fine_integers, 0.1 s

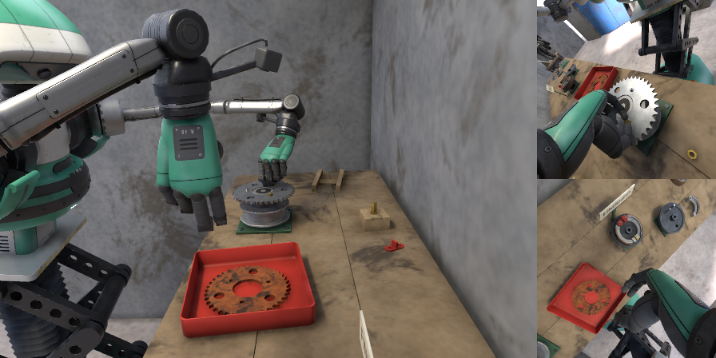R 449 -311 1059, 0 65 -76, -1 -76 -65, 39, tips 16 19 124, 24 74 125, 6 73 125, -10 40 66, -22 39 60. L 570 141 910, 0 0 -100, 64 77 0, 2, tips 17 -34 107, 18 -57 109, 6 -45 63, -10 -42 56, -22 -42 51. Base. Camera 496 -802 1249, 6 95 -32, 99 -9 -7
44936,-31076,105899,-24389,131,40,3906,1560,1947,12403,2397,7361,12524,623,7345,12513,-1009,4037,6580,-2152,3904,5963,56961,14071,90989,-10740,-29511,-43,191,1725,-3414,10687,1819,-5742,10898,620,-4467,6299,-1050,-4229,5570,-2222,-4209,5051,0,0,0

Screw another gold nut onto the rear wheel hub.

44918,-31058,105893,-24391,131,36,3897,1549,1918,12407,2399,7348,12523,625,7337,12515,-1012,4022,6516,-2065,3916,5938,56987,14065,90948,-10222,-29691,-43,190,1725,-3314,10687,1819,-5842,10898,620,-4469,6290,-1072,-4252,5557,-2180,-4209,5037,-4,0,-1
